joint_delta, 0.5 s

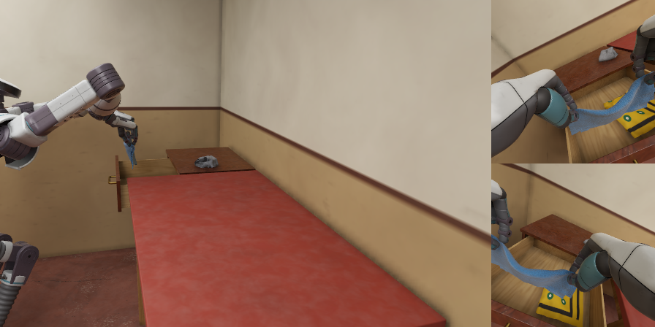R joints 7 131 36 130 64 -74 122, 715 -282 916, 25 2 -97, 73 -67 17, 0, tips 22 48 152, 24 71 153, 9 56 79. L joints 133 27 -82 91 82 -52 28, 848 -133 917, 1 -25 -97, -72 67 -18, 0, tips 21 -48 152, 25 -70 154, 9 -56 79. Torso joints 206. Base. Camera -792 -1807 1379, 85 46 -26, 48 -87 4

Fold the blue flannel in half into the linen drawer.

R383513467518362517615500t500510497i501491497m500500500 L431511459519418567531500t502489497i501511496m500500500 B500500500
